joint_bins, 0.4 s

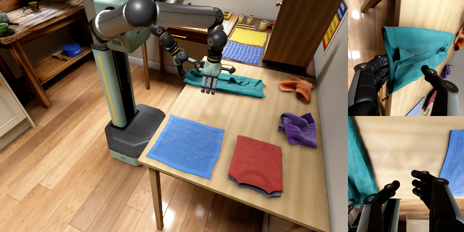R joints 120 28 -121 90 -75 27 -127, 579 -197 910, -1 0 -100, 9 -100 0, 26, tips 0 -23 145, 23 20 147, 0 21 147, -23 21 147. L joints 123 -16 -120 131 -75 -21 61, 428 4 831, 65 6 -76, 76 7 65, 62, tips 0 44 145, 23 -36 147, 0 -36 147, -23 -39 147. Torso joints 605. Base. Camera 737 -1001 1508, -28 66 -70, 92 39 1

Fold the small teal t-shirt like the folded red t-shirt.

128 128 128 128 128 128 128 53 128 128 128 128 128 128 128 128 128 128 128 128 127 125 128 128 127 127 131 96 128 124 128 128 132 128 128 132 128 128 133 128 128 128 128 128
